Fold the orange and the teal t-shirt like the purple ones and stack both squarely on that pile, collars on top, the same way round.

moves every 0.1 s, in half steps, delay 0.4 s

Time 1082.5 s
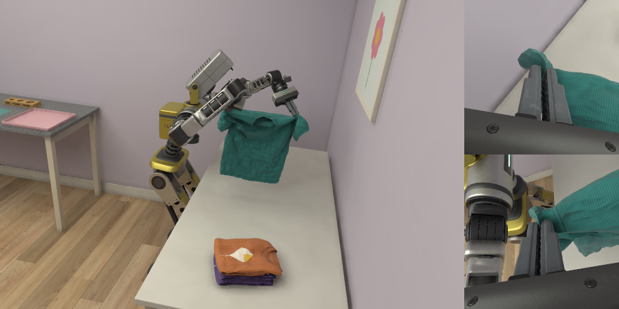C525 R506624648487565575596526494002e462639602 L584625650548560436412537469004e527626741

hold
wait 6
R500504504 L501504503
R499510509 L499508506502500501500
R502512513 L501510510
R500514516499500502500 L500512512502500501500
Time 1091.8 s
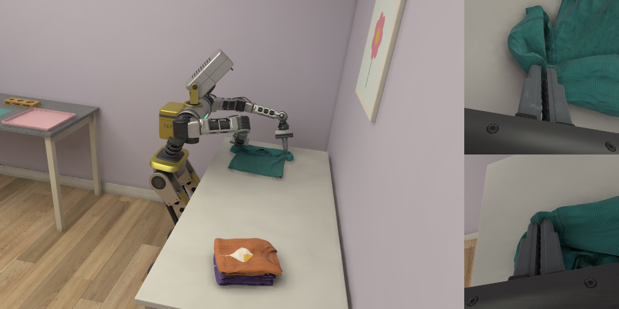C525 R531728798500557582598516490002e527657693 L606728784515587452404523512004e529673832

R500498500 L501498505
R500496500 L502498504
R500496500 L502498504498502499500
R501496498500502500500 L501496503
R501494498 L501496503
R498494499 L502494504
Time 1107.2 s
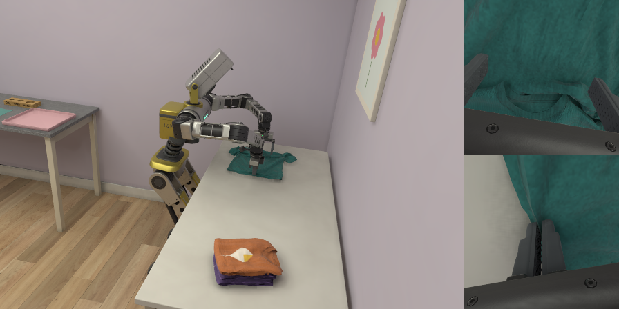C525 R552734710505597525522474594004e521649640 L564722755500600500402500519109e538664823

R497500485 L496528486
R498500487 L497524489
R498500492500498500500 L500520493
R499500495 L500518496
R500500496 L499514497
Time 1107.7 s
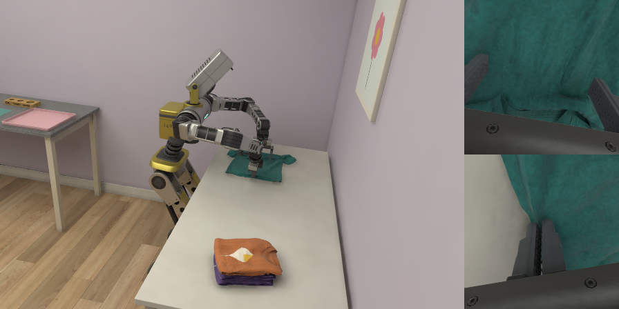C525 R551734704507593536522464591004e514651628 L562730748500600500402500519109e541668817

R499500497 L498510499
L500504500
hold
hold
hold
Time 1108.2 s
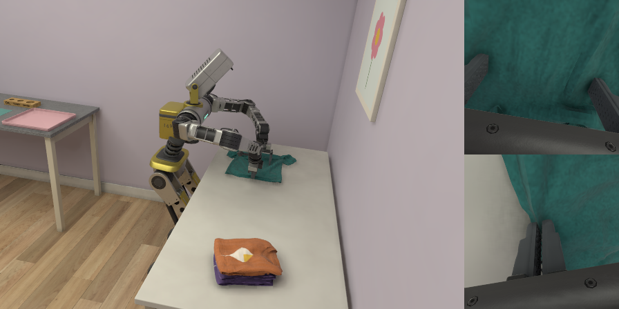C525 R550734702507593536521463591004e513652626 L562735747500600500402500519109e541671815

R499500495
R498500487 L501500503
R498500480
R495498476 L500500504
R494498471 L500500504
R492500470503500499500 L501500505
R493500468e478498478 L501500505
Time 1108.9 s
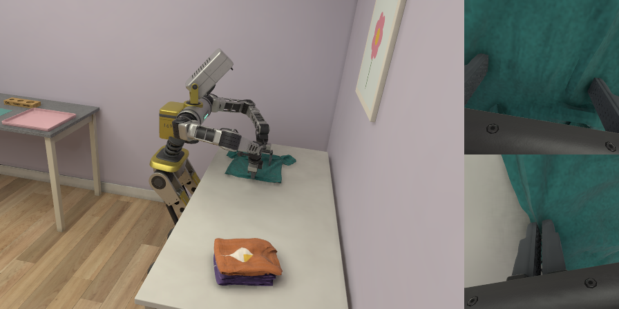C525 R550734700507593536521463591004e512652625 L562735747500600500402500519109e541671816

R495500469 L501500505
R495498469 L500500504
R493500468 L501502505
R495498469 L500500507
R495498469 L500502507
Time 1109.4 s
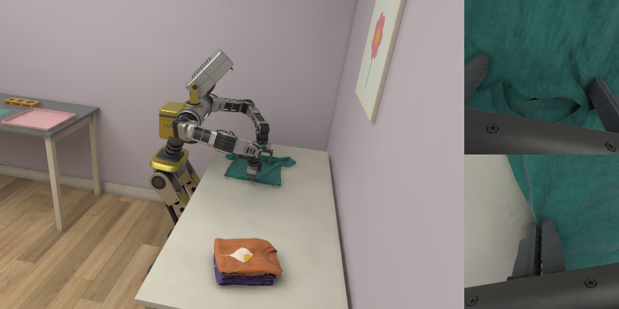C525 R548733693507593537521462590004e506652619 L562735748500600500402500519109e541671817

R495498469 L500502507
R494500471 L501502505502500501500
R497500477 L501502505
R498500483
hold
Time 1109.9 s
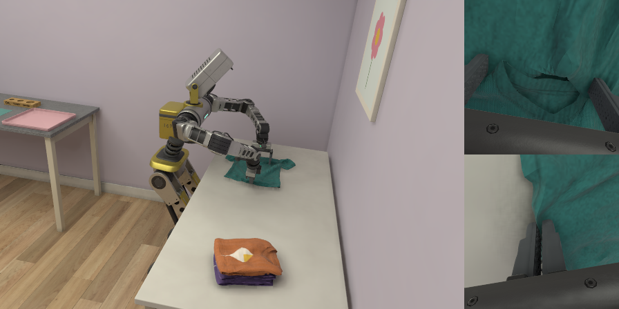C525 R547733685507592537521462590004e501652614 L562735749500600500402500519109e540671818

hold
hold
hold
hold
R500500493 L501500503
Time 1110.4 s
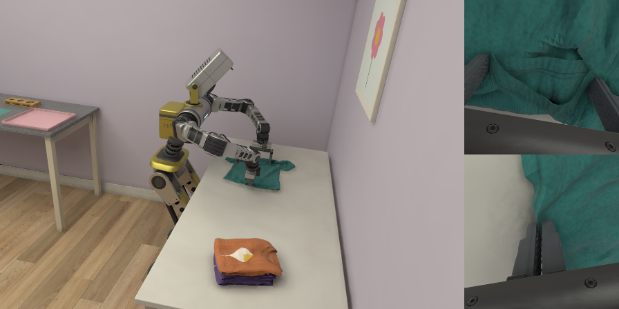C525 R546733680507593537521462590004e497653611 L563735750499600500402499519109e540671818

R498500487 L502498508
R497498482 L502496513498500499500
R494498478 L504494514
R493500475 L504496516
R493500475 L503498518501500498500
R494500478 L502498520
R496500479 L502500520
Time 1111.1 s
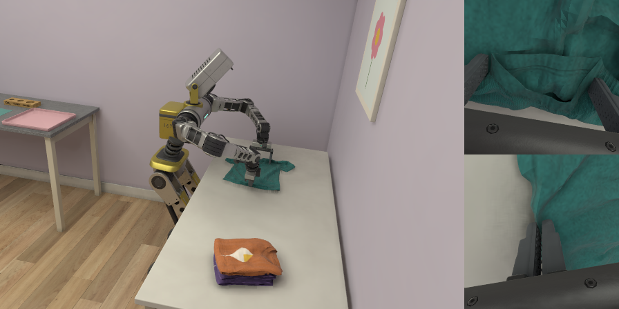C525 R545733677507593537521462590004e495653610 L563735752500600500402500519109e539670820

R497500477 L502500520
R495500476e487494495 L502500520
R494500478e487494495 L502500520
R495500481 L502500520
R497500485 L502498517
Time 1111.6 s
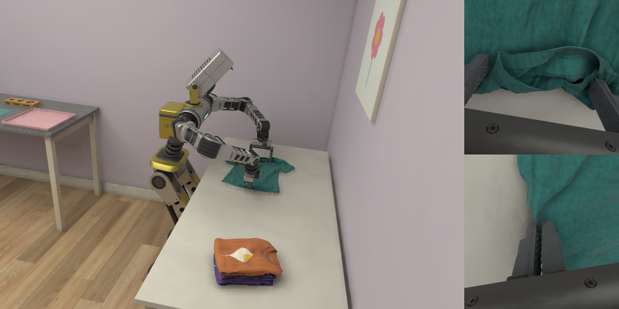C525 R544733671507593537521462590004e490654607 L564734757501600500402501518109e537669823

R499500490 L500500512
R499500495
L501500503
L502500501
hold
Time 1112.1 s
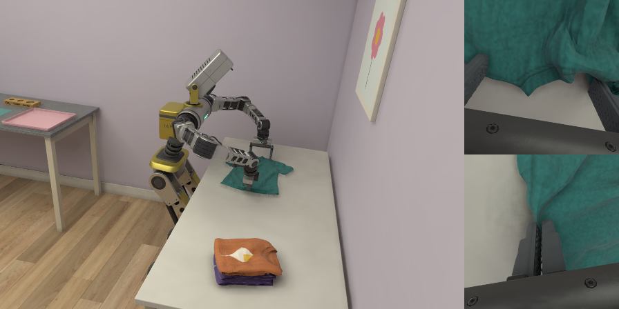C525 R543733666507593537521462590004e486653605 L564734762501600500402501519109e534669827

hold
R499500497 L498494499500500500490
R500500493 L497486498500500500490
R499500490 L495476497500500500460e502482501
R498500487 L491468495500500500460
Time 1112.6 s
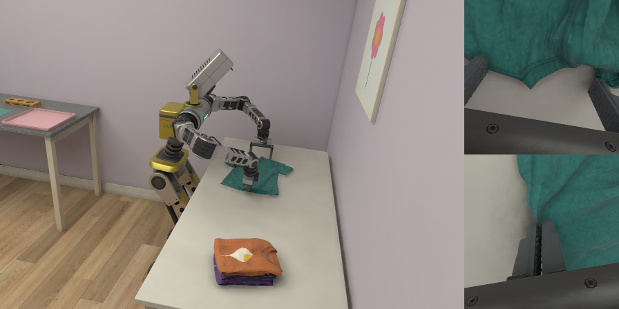C525 R542733665507593537521462590004e485653605 L565734763500600500402500518109e534669828

R497500485 L488462493500500500460
R496500484 L486458492499502502468
R495500481 L483460493
R496500479 L483464490
R496500479 L479470488
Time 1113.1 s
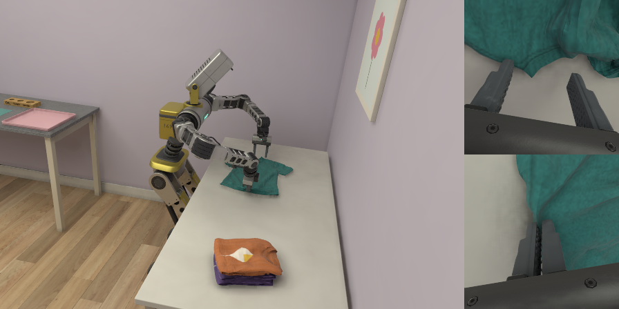C525 R542733663507593537521462590004e484654605 L563729762501600500402501518059e534666828

R495500481 L477472487
R495500481 L477474484500502500500
R495500481498500499500 L473476482500504500500
R496502479497500501500 L470476480
R496502479497498501500 L470478480500502500500
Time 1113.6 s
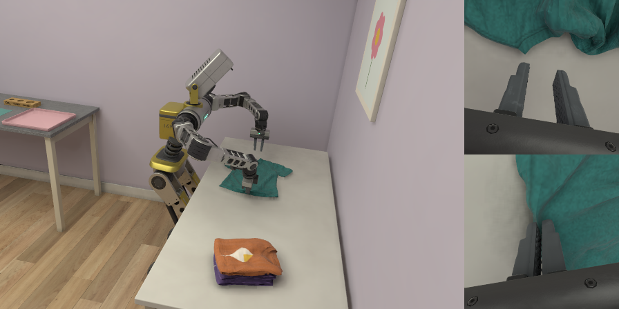C525 R541733658507593537521462590004e480654603 L559719760500600500402500519027e534663828

R496500479496498500500 L468480479
R496500479 L466480476502504501500
R495502481496498500500 L462482474
R495502481 L460486473500502500500
R496500479496498500500 L459488472499502502500
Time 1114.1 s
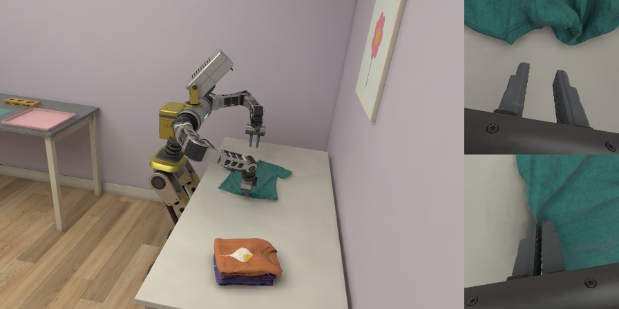C525 R540733653507593536520464591004e477655602 L551712755500600500402500521027e536660826

R496502479 L460490470499504502500
R497502482497498501500 L463494472
R496502486497498501500 L467496477
R497500489497500501500 L476498482
R498500492497500501500 L484498488500502500500
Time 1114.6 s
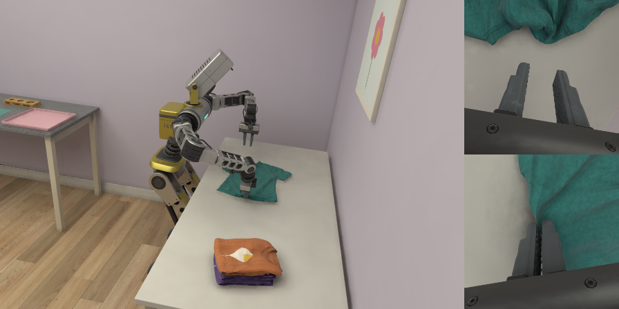C525 R538733647507594532519467593004e474655601 L541708748500600500403500524027e540658820

L491500495
L497500498
hold
hold
R498496492497500501524
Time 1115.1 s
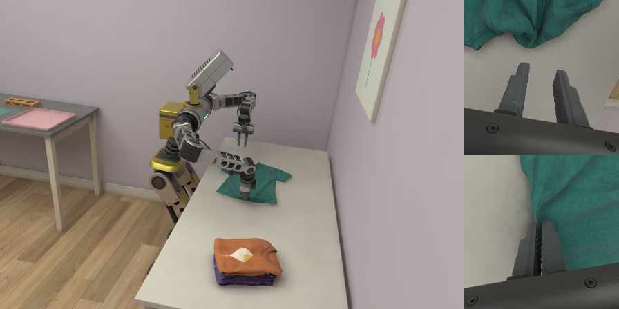C525 R537733643506595530518469593004e472656601 L533706742500600500403500526027e543657814

R496492486495500501500
R498488487493502500500
R500484493493504500500
R499480497494504503500
R499478497494504503500
R501474498495504501500
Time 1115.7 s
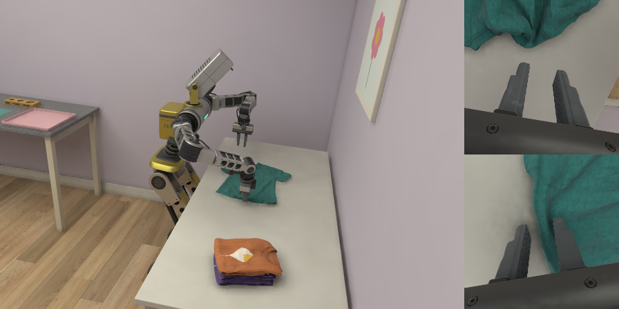C525 R537733642505596528518471594028e472655600 L533706742500600500403500526027e543657813

R499474497496504502500
R500482500
R500494500
hold
hold
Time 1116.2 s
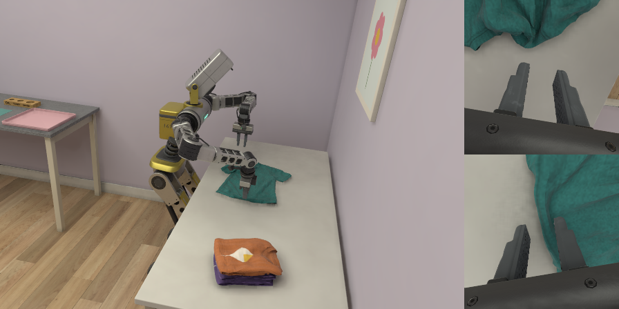C525 R537727640505597522522478595028e471653600 L533707742500600500403500526027e543657813

R503494506497504501494 L498500496
R506488513495510501500 L494502494
R511480520496514502500 L492502493500498500500
R516474528498518503500 L489504491
R520468537495524504500 L485504487500496500500
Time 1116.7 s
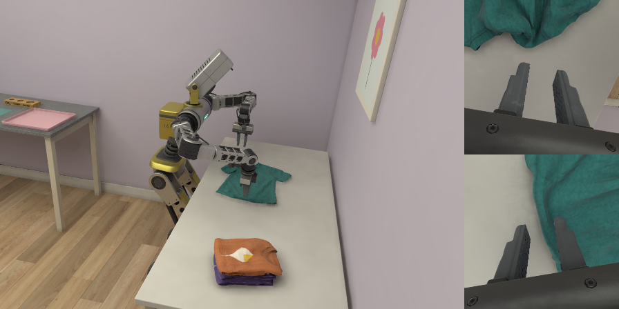C525 R537725640504598521524479595028e471653600 L533707742500600500403500526027e543657813

R522466545494528506500 L484506484500496500500
R525466553494530506500 L484508484500496500500
R527470557494532506500 L482508483500496500500
R528478560494534506500 L480508482500496500500e509496480
R529488563494534506500 L480508482500496500500
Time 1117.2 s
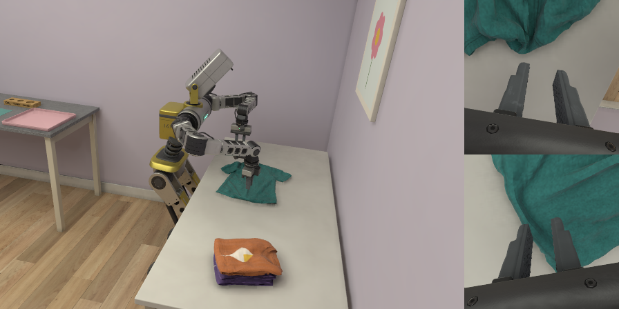C525 R541718648504599516541484590022e477649603 L529707739500600500403500524027e545658810

R529494565495534504500 L482508483500494500500
R530500568496534502500 L482510483
R531504574496534502500 L482512483499496502500
R533504575496534502500e560484560 L483512481498494499500
R532504576496536502500e558482568 L485514482498494499500
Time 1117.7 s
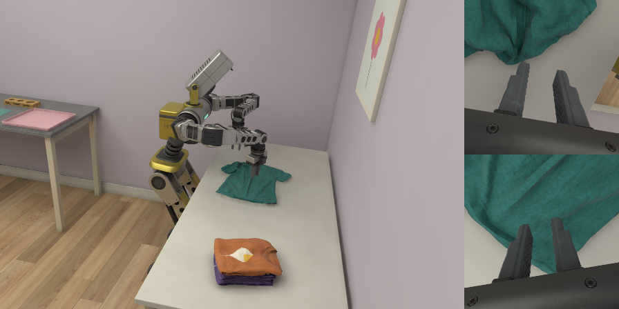C525 R549712664502600509567492574022e493643611 L524710735500600500402500520027e547657804

R531506578496536500500 L484514484500496500500
R530508580496534500500 L484516484500496500500
R532508581496534502500 L485516482500496500500
R532508581496534502500 L485516482499494502500
R529510581497534501500 L487516483500494500500
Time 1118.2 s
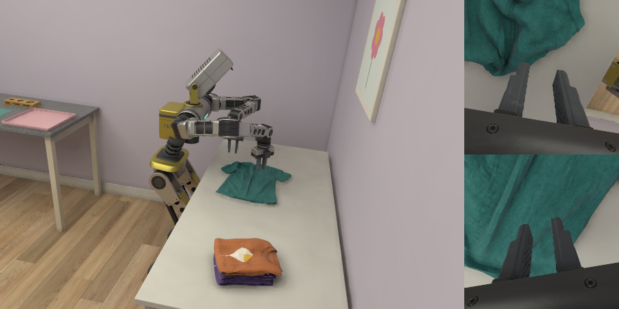C525 R557713684502600505587496548022e510638627 L520713730500600500401500515027e549659797

R527514580497532501500 L486516485500496500500
R527518578497530501500 L487516483500496500500
R525530577500528500500 L488516484500494500500
R523540573501524498500 L489516487500494500500
R520542562501518498500 L491514488
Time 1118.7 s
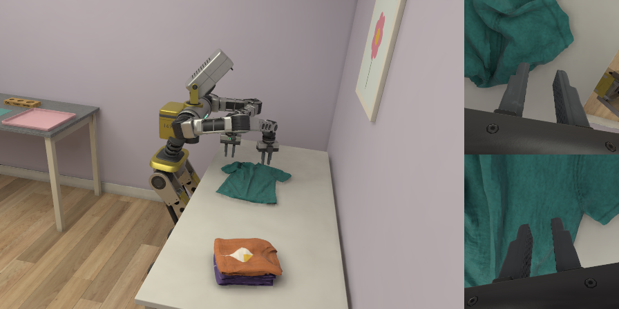C525 R566715707500600500598500518022e523640649 L516717725500600500401500510027e550661790

R515538550501516498500 L493512489500498500500
R511530537501512498500 L495508493500498500500
R508520526500508500500 L496506495
R505510515 L499504497500498500500
hold
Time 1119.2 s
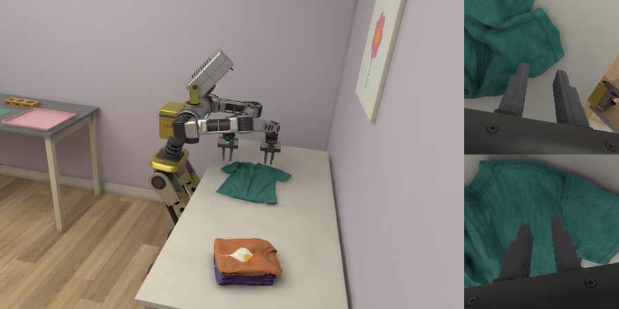C525 R572724726500600500600500495022e529648671 L513722721500600500400500506027e550664784

L500500500
hold
R500500500 L500502500
R500506500 L500510500
R500512500 L500522500
R501514503501500498500 L500526500
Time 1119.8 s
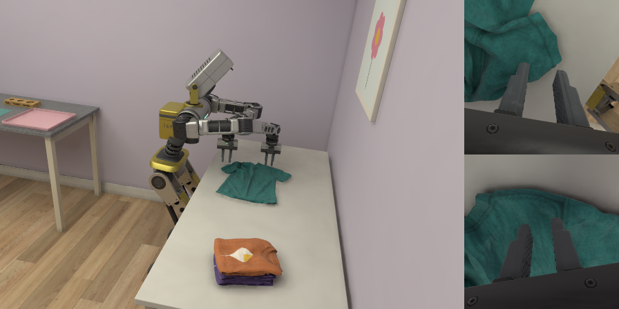C525 R574728730500600500600500490022e529653678 L512723721500600500400500505027e550665782

R501514503 L499528502
R499516502 L499528502
R502516501 L500526500497500501500
R502514501 L500526500
R502512501 L500526500
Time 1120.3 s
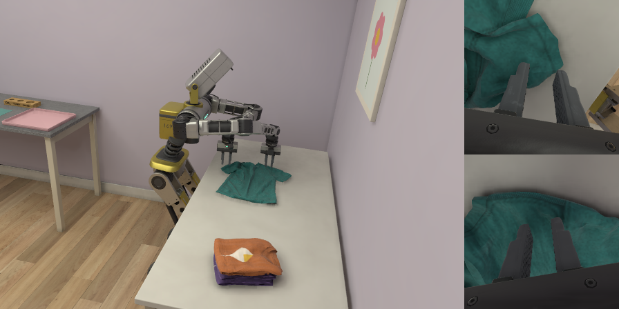C525 R574731731500600500600500490022e529654678 L512727721500600500400500505027e550668782

R500508500 L500516500
L500504500500500500497
hold
R500500500
hold
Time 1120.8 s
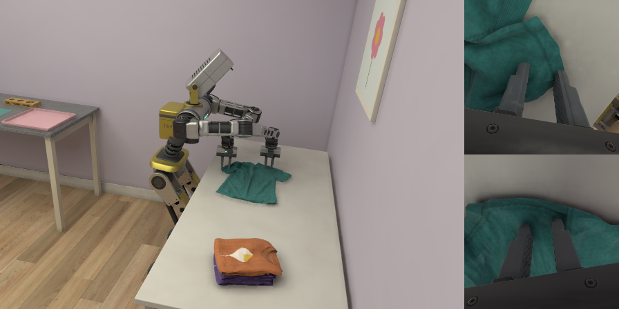C525 R574734731500600500600500490022e529657679 L512735721500600499400500505027e549672783

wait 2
R500502500 L500504500
R500504500 L500506500500500500503
R500504500
L500504500
R500502500 L500506500500500500497
R500504500
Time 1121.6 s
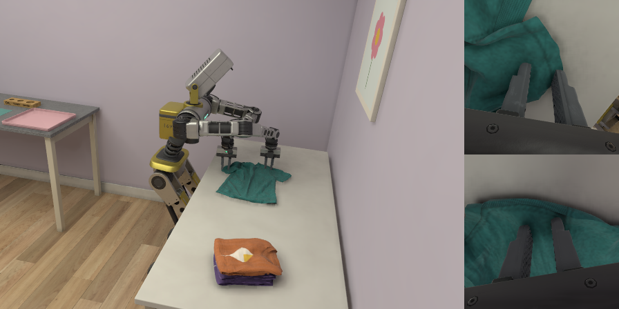C525 R574735731500600500600500490022e529657679 L512735721500600499400500505024e549672783

hold
hold
hold
hold
L499504502500500500503
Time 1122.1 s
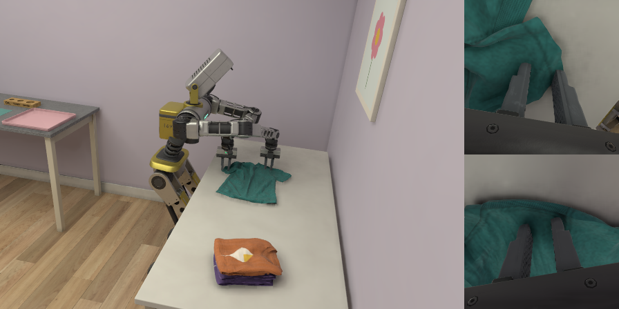C525 R574736731500600500600500490022e529657679 L512736721500600499400500505024e549673783

hold
hold
R500500500 L500502500502500501497
hold
hold
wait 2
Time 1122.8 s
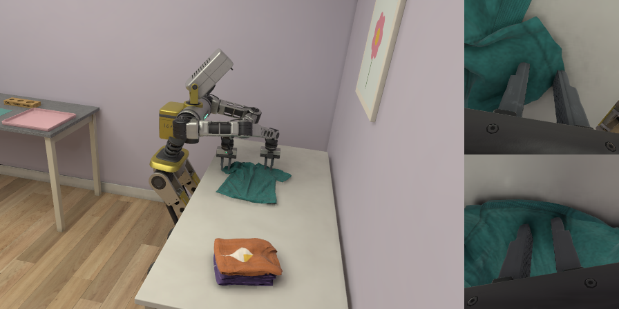C525 R574736731500600500600500490022e529657679 L512736721500600499400500505027e549673783

L500504500500500500490
L500504500500500500490
L499504502500500500493
L499504502500500500493
L499506502500500500493
L500506500
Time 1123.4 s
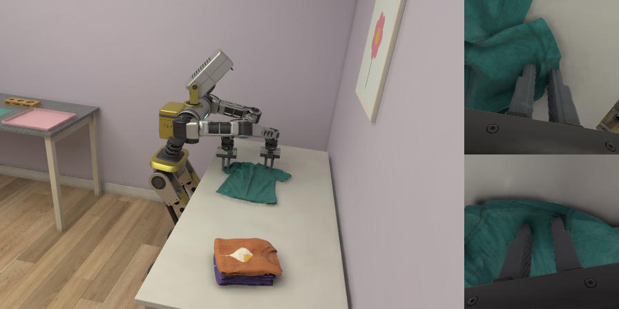C525 R574736731500600500600500490022e529657679 L512736721500600500400500505015e549673783

L500504500
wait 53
L499502502
L498498503501502503500
R500502500 L497496505502504504495
R502502501 L496494507502504504500
R502504501 L492490509502504504500
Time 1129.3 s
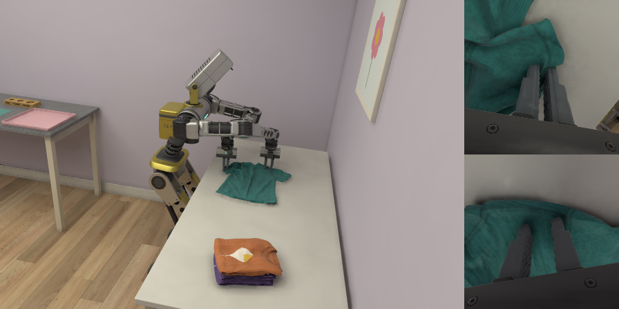C525 R574736731500600500600500490022e529657679 L512736721500600500400500505007e549673783

R502504501 L491488511501506505500
R503502499 L492490514501508505500
R505502499 L491494516501508505500
R507504500 L487494518501508505500
R508502498 L486494520503510506500
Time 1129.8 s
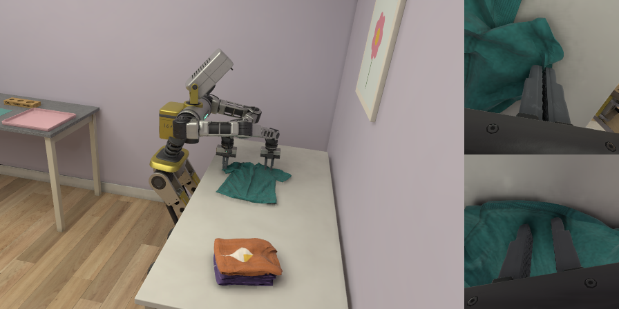C525 R574736731500600500600500490022e529658680 L511734723497600502400497508002e549672783

R510502499 L487496523503510506500
R511504497 L487498523500510507500
R513502498 L486498524500510507500
R513502498 L486496524503510506500
R513502498 L487498523503510506500
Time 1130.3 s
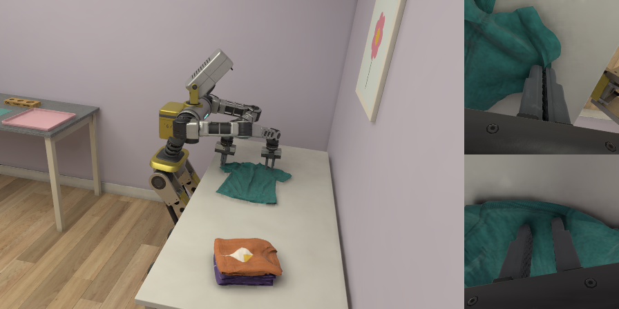C525 R576736731500600500600500490022e529658680 L508732727492600504402491517002e549671787

R511502497 L488498521501508505500
R511502497 L486500520501508505500
R513502498 L487500518501510505500
R513502498 L487502518500510507500
R510502499 L488502516500508507500
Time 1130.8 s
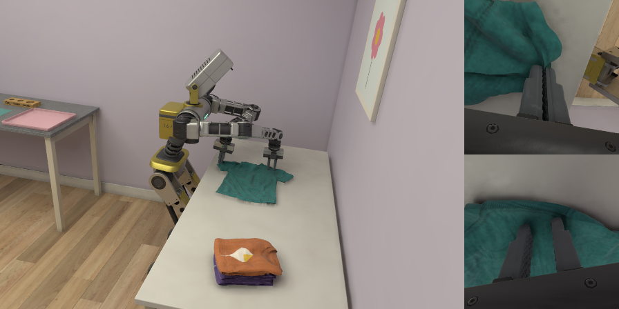C525 R579736730500600500599500490022e529660682 L504731734486599506404485525002e549671792

R510502499 L488502516501508505500
R511502497 L489502515501508505500
R511502497 L490502513501506505500
R507502500 L492502509501506505500
R507502500 L494502506
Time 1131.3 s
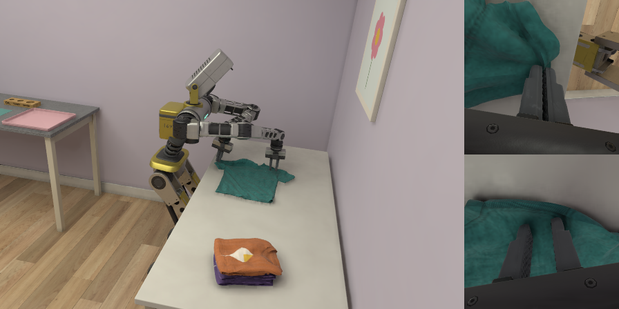C525 R581736730500600500600500490022e529661684 L501731739481598508408480533002e548672796

L495502504501502503500
hold
hold
hold
hold
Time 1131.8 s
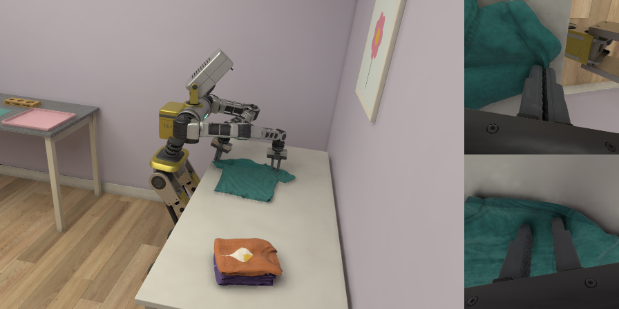C525 R583736729500600500600500490022e528663686 L498732741478597510410476537002e547673797

R503492499500502500504
R501480498
R497468498 L500498500
R492462498500498500500
R489458491500494500500 L498498499
R480456482500488500500
R471452467500486500500 L499500497
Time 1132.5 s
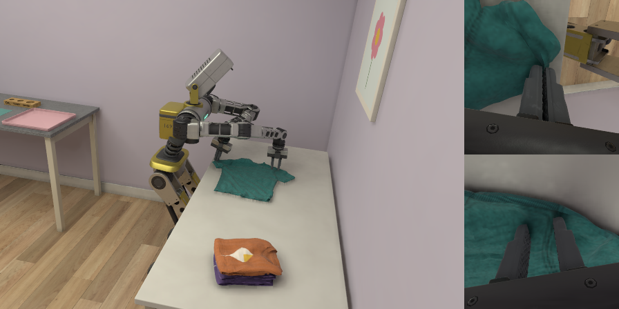C525 R583733729500600500599500489026e529662686 L498732742478597511411475537002e547673798

R460450454500484500500 L500500496
R450452443499482502500 L500500496
R443458435499482502500 L500500496
R441470434501484503500 L500500496
R440480436501484503500e471464419 L499500495
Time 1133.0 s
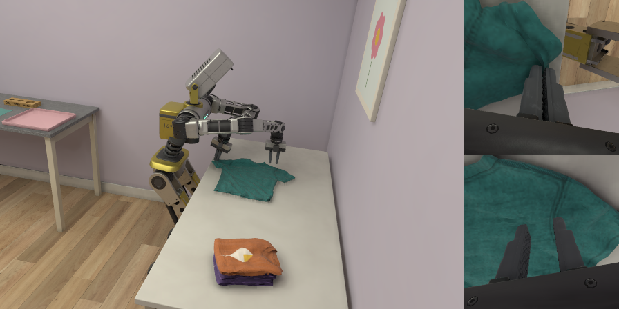C525 R578721724501600500600499498026e529651675 L498732741478597511411475537002e547673797

R442490441502484501500 L499500495
R441496445503484502500 L500500496
R440502447502484504500 L500500496
R439502446502486504500 L500500496
R434502446504486505500
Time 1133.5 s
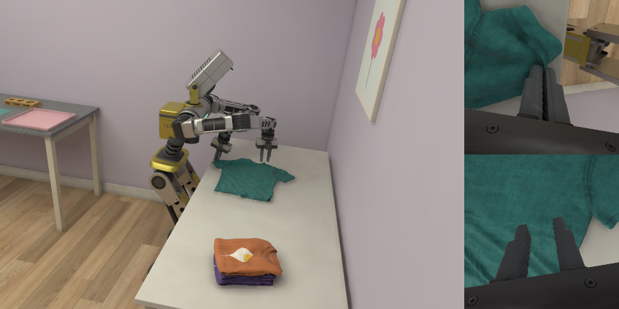C525 R562712707501600500599499515026e523639652 L498731740478597511411475537002e548673796

R433502448505486503500 L500500496
R433504448505486503500 L500500496
R433504448505486503500 L500500496
R432504449502486504500e442504444 L500500496
R431506451502486504500e439508446 L502500497
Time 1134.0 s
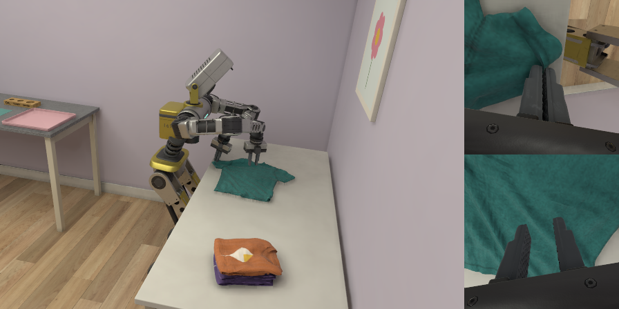C525 R545712692498600504596500528026e513637632 L498732739478597511411475537002e548673795

R433506452505486503500e433514448 L502500497
R437506452505486503500 L502500497
R441510454503486502500 L500500496499502497500
R443516458502486504500 L500500496
R450526462502488504500 L500500496500500500500
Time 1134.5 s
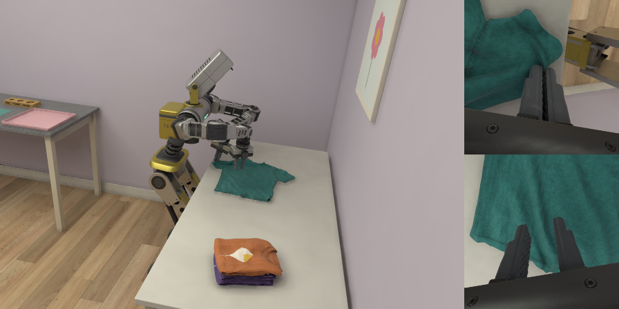C525 R526713679496600508591501541026e497639615 L498732738478597511411475537002e548673793

R456536468503492502500
R464538475503494502500 L499500497
R473534480502494501500
R479526484502494501500
R485518489e478524494 L498500499
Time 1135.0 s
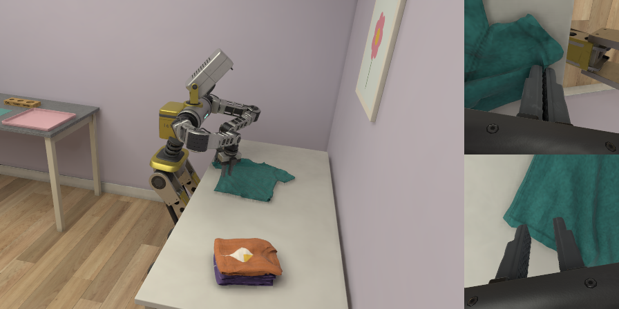C525 R511718668493599512585500552026e478646603 L499732736479597510410476538002e548673792

R491510495
hold
hold
hold
R499512502
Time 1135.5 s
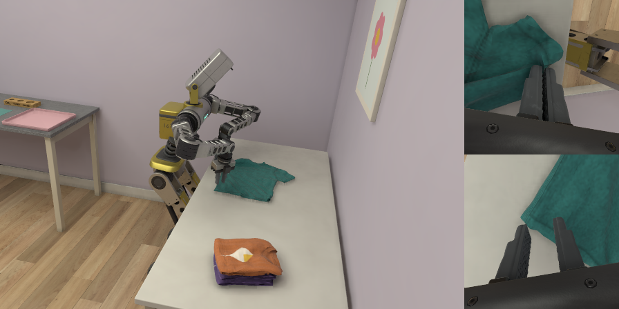C525 R505726663491599513583500556026e468653600 L498732736478597510410476538002e548673792

R495524504500498500500
R493528505
R493526505
R494528506
R495526504e508518502
R496516502
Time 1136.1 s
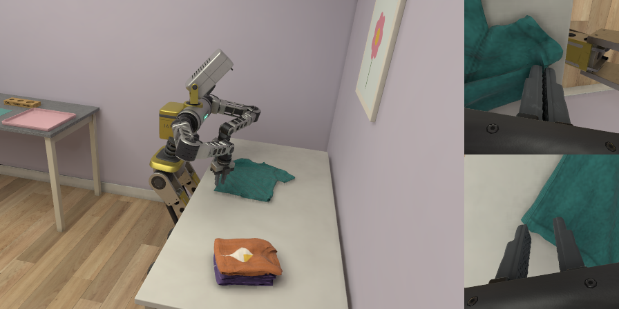C525 R504728663491599513583500556026e469655600 L498731736478597510410476538002e548673791

hold
hold
hold
hold
R500502500
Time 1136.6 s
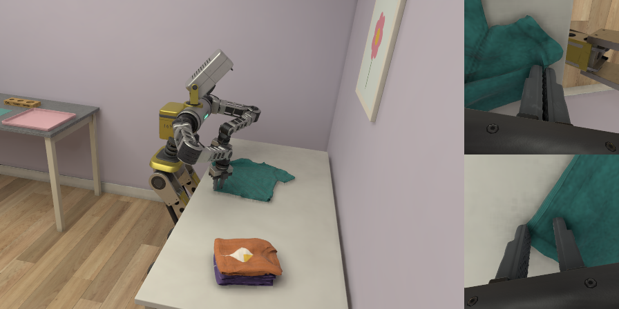C525 R503735665491599513583500556026e471658600 L498732736478597510410476538002e548674792

R500504500
R500504500
R500504500
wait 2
R500502500500500500490
R500502500500500500490
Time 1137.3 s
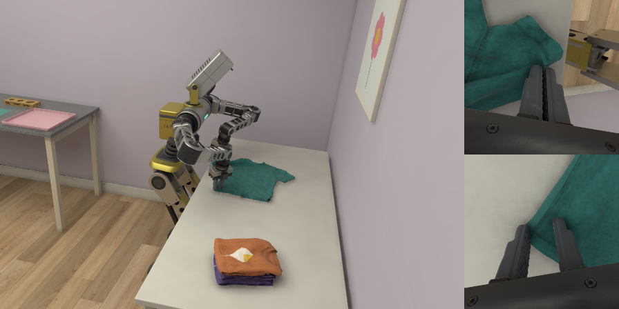C525 R503735665491599513583500556026e471658600 L498731736478597510410476538002e548673792

R500502500500500500492
R500502500500500500492
R500504500500500500495
hold
hold
hold
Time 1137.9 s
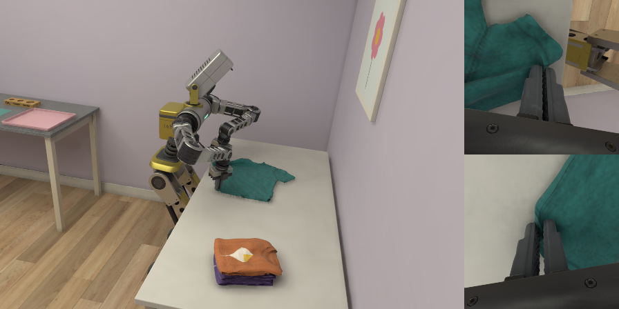C525 R503735665491599513583500556006e471658600 L498731736478597510410476538002e548673792

hold
R500502500
hold
hold
R500504500
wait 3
R498500499501500503500 L501502498
R497498498
R496494495501500505500 L500502496
R492490493502500508500 L500502493
R493494489500500507500 L498502492
R492498486499498506500 L498502492
R492498486499498506500 L497502489500502500500
